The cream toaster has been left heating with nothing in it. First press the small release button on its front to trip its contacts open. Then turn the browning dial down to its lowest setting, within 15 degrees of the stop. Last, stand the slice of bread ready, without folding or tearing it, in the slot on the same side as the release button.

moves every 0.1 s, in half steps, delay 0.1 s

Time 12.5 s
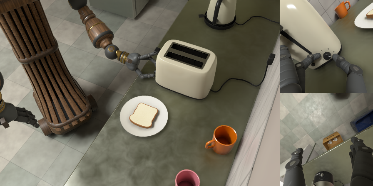C554 R381725377500600500585500553126t500425645i523574647m500574647r477574647e338695446 L507778487589518458459570441031t500526645i523400631m500477646r477400631e410736577

L500502500501500498500t500491500i500498498m500508500r500498498
L498504499504500498500t500496499m500505499
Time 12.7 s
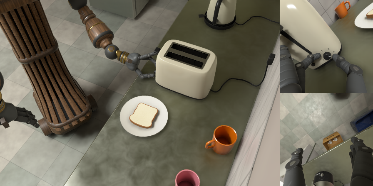C554 R381725377500600500585500553126t500425645i523574647m500574647r477574647e338695446 L507778487589518458459570441031t500525645i523400631m500477646r477400631e410736577

Lt500486496i500501500m500520493r500501500
Lt500476489i500502502m500534482r500502502
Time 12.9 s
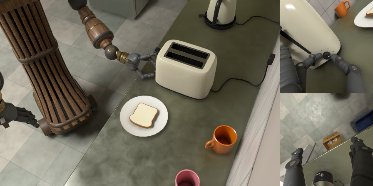C554 R381725377500600500585500553126t500425645i523574647m500574647r477574647e338695446 L507778487589517459459571442022t500521645i523400632m500482646r477400632e410736576

Lt500469484i500505504m500542473r500505504
Lt500471485i500505504m500540474r500505504
Li500506504r500506504
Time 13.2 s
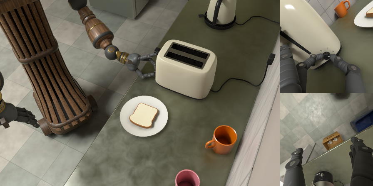C554 R381725377500600500585500553126t500425645i523574647m500574647r477574647e338695446 L507778487589517459460571442015t500518644i523404635m500485645r477404635e410736576

L499500502496500502500i500505503r500505503
L501500503478496510500i500504503r500504503
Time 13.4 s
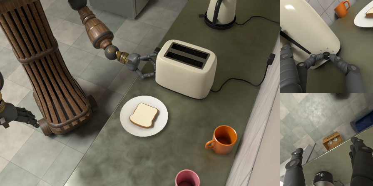C554 R381725377500600500585500553126t500425645i523574647m500574647r477574647e338695446 L507778487589517459459571442015t500518644i523406636m500485645r477406636e410736576

L501500503458492519500i500506504r500506504
L499500502436488529500
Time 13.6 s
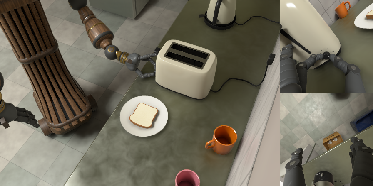C554 R381725377500600500585500553126t500425645i523574647m500574647r477574647e338695446 L507778487589518458458566437015t500518644i523410639m500485645r477410639e410736576

L499500502422484537500i500502501r500502501
L499500502427484533500
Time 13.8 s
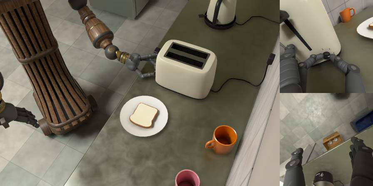C554 R381725377500600500585500553126t500425645i523574647m500574647r477574647e338695446 L507778487589517458455545423015t500517643i523413641m500485645r477413641e410736576

L499500502441488525500t500479490i500499500m500533482r500499500
L499500502462492517500t500493497m500512495
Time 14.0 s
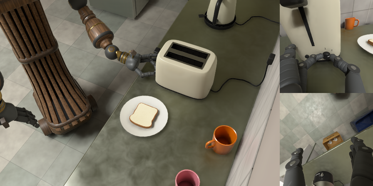C554 R381725377500600500585500553126t500425645i523574647m500574647r477574647e338695446 L507778487589517458456515412015t500517643i523414642m500485645r477414642e410736576

L499502502482496510500t500501501i500501501m500500499r500501501
Lt500503500m500499499
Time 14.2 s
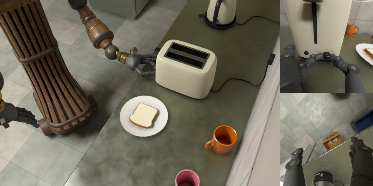C554 R381725377500600500585500553126t500425645i523574647m500574647r477574647e338695446 L507778487589517458458498409015t500517643i523413641m500484646r477413641e410736576

L499500502501500498500t500503500m500498499
L500500500520504491500
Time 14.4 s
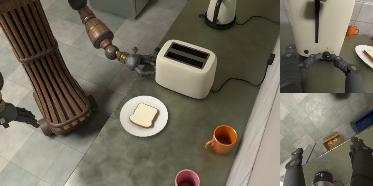C554 R381725377500600500585500553126t500425645i523574647m500574647r477574647e338695446 L507778487589518458458495409019t500519644i523413642m500482646r477413642e410736576

L500500500542508481500t500502500
L500498500564512471500t500501500
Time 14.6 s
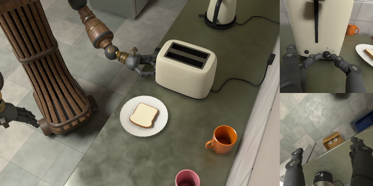C554 R381725377500600500585500553126t500425645i523574647m500574647r477574647e338695446 L507779487589517458458498409021t500520643i523414642m500481645r477414642e410736576

L500496500578514463500
L500496500573514467500i500495497m500499501r500495497
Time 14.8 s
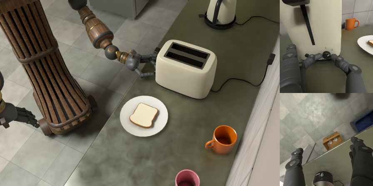C554 R381725377500600500585500553126t500425645i523574647m500574647r477574647e338695446 L507779487589518458455527415022t500521643i523414642m500481645r477414642e410736576

L500498500559512472500t500499501i500483487m500501501r500483487
L500500500536508482500t500498501m500502501
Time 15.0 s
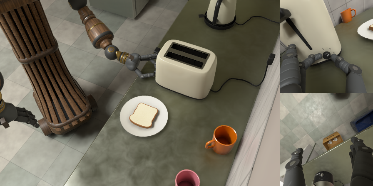C554 R381725377500600500585500553126t500425645i523574647m500574647r477574647e338695446 L507778487589518459456555429023t500521643i523413642m500481645r477413642e410736576

L500500500518504492500m500503501
Lt500502501m500504501
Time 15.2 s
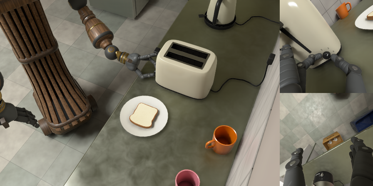C554 R381725377500600500585500553126t500425645i523574647m500574647r477574647e338695446 L507778487589517458459568440022t500521644i523402634m500481646r477402634e410736576

L500498500501500498500m500504500
Lt500495499m500509497
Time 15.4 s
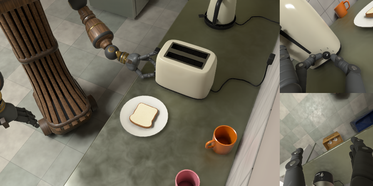C554 R381725377500600500585500553126t500425645i523574647m500574647r477574647e338695446 L507778487589518458459571442021t500520645i523398630m500482647r477398630e410736576

L500500500496500502500t500482493i500503502m500525487r500503502
L500500500479496511500t500471486i500506505m500539475r500506505
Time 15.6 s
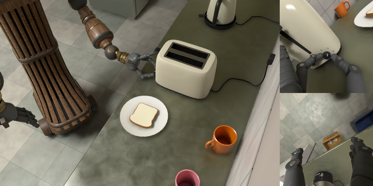C554 R381725377500600500585500553126t500425645i523574647m500574647r477574647e338695446 L507778487589517458460571442020t500521645i523397629m500484647r477397629e410736576

L500500500458492519500t500471485i500506505m500541473r500506505
L499500502436488529500i500506505r500506505
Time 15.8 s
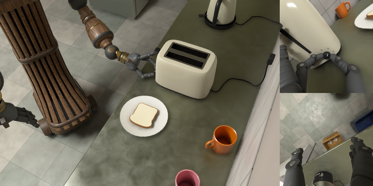C554 R381725377500600500585500553126t500425645i523574647m500574647r477574647e338695446 L507778487589518458458566437016t500519644i523400632m500485646r477400632e410736576

L499500502423484536500t500475487i500506505m500538476r500506505
L500500500427484533500t500481492i500507505m500531483r500507505
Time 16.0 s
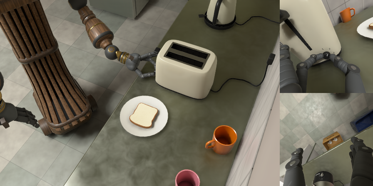C554 R381725377500600500585500553126t500425645i523574647m500574647r477574647e338695446 L507778487589517458455545423015t500518644i523403634m500485646r477403634e410736577

L499500502441488528500t500485494i500504503m500525488r500504503
L499502502464494518500t500495499i500499499m500510497r500499499
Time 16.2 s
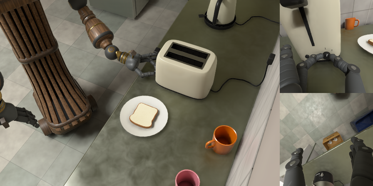C554 R381725377500600500585500553126t500425645i523574647m500574647r477574647e338695446 L507778487589517458455522413015t500517643i523406636m500485646r477406636e410736576

L500502500480496509500t500501500i500496497m500500499r500496497
Lt500503500i500496497m500499499r500496497
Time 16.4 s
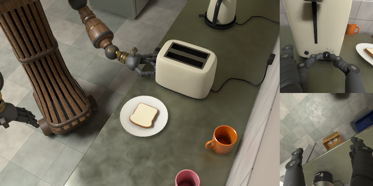C554 R381725377500600500585500553126t500425645i523574647m500574647r477574647e338695446 L507778487589517458458498409016t500517643i523409638m500484647r477409638e410736577

Lt500504500m500498499
L500500500
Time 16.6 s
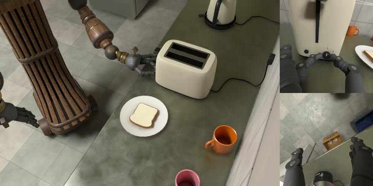C554 R381725377500600500585500553126t500425645i523574647m500574647r477574647e338695446 L507778487589517458459494409019t500519644i523406636m500482647r477406636e410736576

hold
Lt500499500
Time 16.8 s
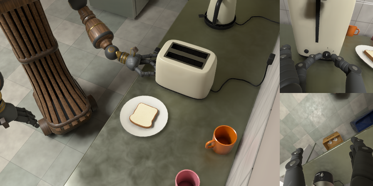C554 R381725377500600500585500553126t500425645i523574647m500574647r477574647e338695446 L507779487589518458459495409022t500521644i523405636m500481646r477405636e410736576

Lt500499500
L497498501t500500501i500498498m500498500r500498498
L487498506501502498500t500502501i500495496m500497500r500495496
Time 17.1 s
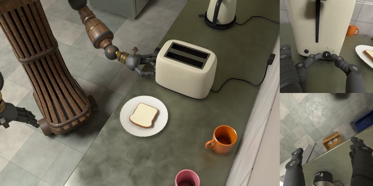C554 R381725377500600500585500553126t500425645i523574647m500574647r477574647e338695446 L507779487589517458459495409022t500521644i523405636m500481646r477405636e410736576

L471496510500506496500i500495496r500495496
L446488509498514492500t500502500i500495496r500495496
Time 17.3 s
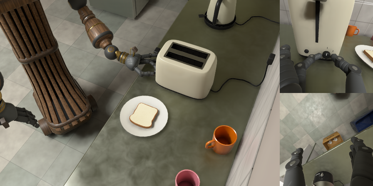C554 R381725377500600500585500553126t500425645i523574647m500574647r477574647e338695446 L506779487589517458458495409024t500522644i523403634m500480646r477403634e409736577

L428478504495522488500t500505500i500497497m500496500r500497497
L424476490494530487500t500513500m500488500
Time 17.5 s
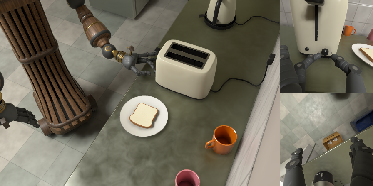C554 R381726377500600500585500553126t500425645i523574647m500574647r477574647e338695446 L501778488587515454454496411027t500522645i523400632m500478646r477400632e406736581

L430476477494534490500t500521500i500498498m500480500r500498498
L437482465496534495500t500527500m500474500
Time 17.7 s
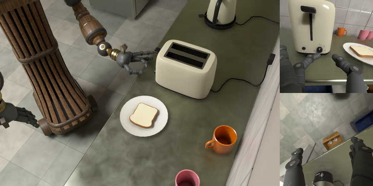C554 R381725377500600500585500553126t500425645i523574647m500574647r477574647e338695446 L492775487583509444444497417034t500526645i523399630m500475646r477399630e401736586

L443486459498534499500t500526500m500475500
L453490458501530503500
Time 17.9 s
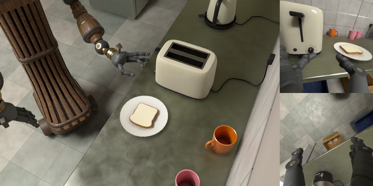C554 R381725377500600500585500553126t500425645i523574647m500574647r477574647e338695446 L485773483575507434434497425061t500540645i523398629m500461647r477398629e398735588

L461492460502526504500
L467492462504524505500m500497500
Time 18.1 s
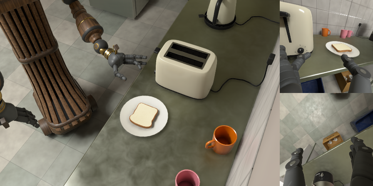C554 R381725377500600500585500553126t500425645i523574647m500574647r477574647e338695446 L480772480569508428428497431084t500551645i523397629m500449647r477397629e397735589

L475498460509522505500
L487502455514516508500
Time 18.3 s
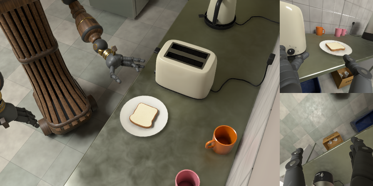C554 R381725377500600500585500553126t500425645i523574647m500574647r477574647e338695446 L475771474560510421421496439095t500557645i523397629m500444647r477397629e397735588

L493504454515514509500
L498502457514510508500
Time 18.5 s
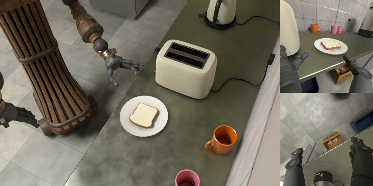C554 R381725377500600500585500553126t500425645i523574647m500574647r477574647e338695446 L474772471556514418418497443096t500557645i523397629m500444647r477397629e398736586

L508498463514504508500
L513498466514500508500
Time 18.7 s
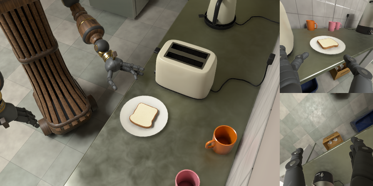C554 R381725377500600500585500553126t500425645i523574647m500574647r477574647e338695446 L473773464551522417415497447096t500557645i523397629m500444647r477397629e400736583

L516498465514500508500
L515500463514500508500
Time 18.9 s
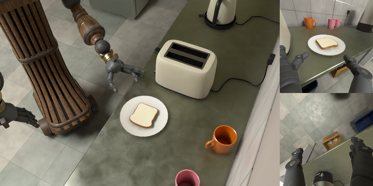C554 R381725377500600500585500553126t500425645i523574647m500574647r477574647e338695446 L474773461550527418415497447096t500558645i523397629m500444647r477397629e401736579

L529498447520494510500
L547492433527488514500
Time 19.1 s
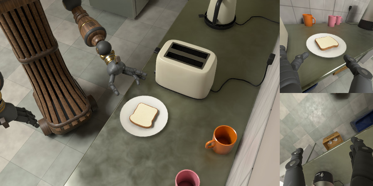C554 R381725377500600500585500553126t500425645i523574647m500574647r477574647e338695446 L476773457549533419415497447096t500558645i523397629m500444647r477397629e403737575

L554488429528484516500
L552488433526482515500
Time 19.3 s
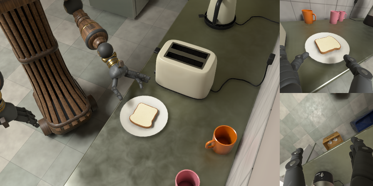C554 R381725377500600500585500553126t500425645i523574647m500574647r477574647e338695446 L481772449551542425418498443096t500558645i523397629m500444647r477397629e407736565

L546486439524480514500
L536486443525478513500
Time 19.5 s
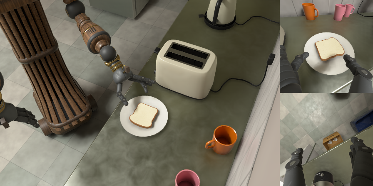C554 R381725377500600500585500553126t500425645i523574647m500574647r477574647e338695446 L487772442552552433422499438096t500558645i523397629m500444647r477397629e411734554

L527490446525478513500
L520492451525478513500
